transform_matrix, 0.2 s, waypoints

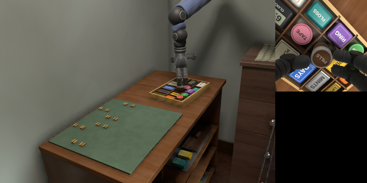R 594 -352 73, -2 1 -100, -35 94 1, 38, tips 0 -31 159, 15 30 160, -15 30 160. Camera 321 902 597, 36 -84 -40, -93 -36 -7
matrix: -0.936 -0.350 -0.021 0.594 -0.351 0.936 0.008 -0.352 0.017 0.015 -1.000 0.073; gripper: 0.038; thumb: 0.000 -0.031 0.159; index: 0.015 0.030 0.160; middle: -0.015 0.030 0.160

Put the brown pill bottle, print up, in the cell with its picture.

matrix: -0.936 -0.351 -0.022 0.594 -0.351 0.936 0.007 -0.351 0.018 0.014 -1.000 0.080
